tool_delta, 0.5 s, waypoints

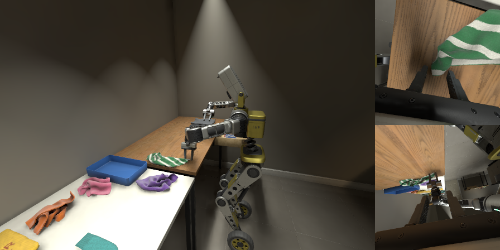R 171 394 1435, -29 50 -81, 94 0 -34, 39. L -10 595 1072, -6 99 -16, -94 0 34, 43. Base. Camera 1430, -1 29 96, 100 3 0

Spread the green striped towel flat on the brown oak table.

R500500500500500500500 L500500502500500500460 B500500500
